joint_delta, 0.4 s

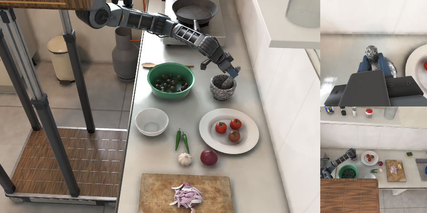R joints -46 62 84 108 155 87 114, 949 -13 151, 65 14 -75, 22 -98 0, 27. Torso joints 382. Camera 635 -1169 1091, -2 69 -72, 100 5 1

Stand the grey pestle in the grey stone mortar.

R498491515485513480497494
